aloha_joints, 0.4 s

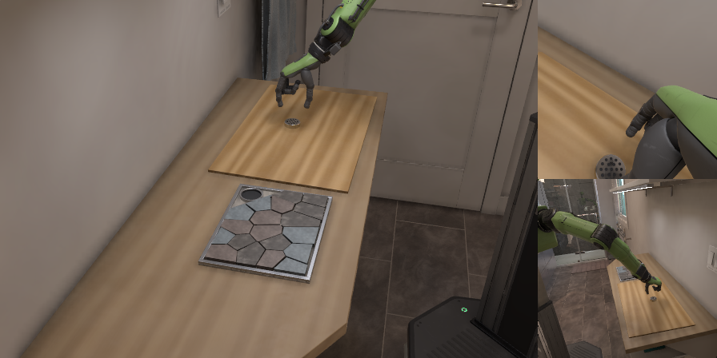R joints -50 79 83 -10 118, 322 -592 76, 14 15 -98, 75 -66 1, 37, tips 15 11 124, 15 82 126, 6 43 74, -10 40 66. Torso joints 847. Base. Camera 1200 564 732, -48 -70 -53, -82 57 1
[-0.881, 1.374, 1.456, -0.171, 2.059, 0.38, 0.015, 0.011, 0.124, 0.015, 0.082, 0.126, 0.006, 0.043, 0.074, -0.010, 0.040, 0.066, 0.847, 0.000, 0.000, 0.000]

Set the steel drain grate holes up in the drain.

[-0.881, 1.371, 1.456, -0.172, 2.058, 0.38, 0.015, 0.012, 0.124, 0.015, 0.081, 0.126, 0.006, 0.044, 0.074, -0.010, 0.040, 0.066, 0.831, 0.000, 0.000, 0.000]
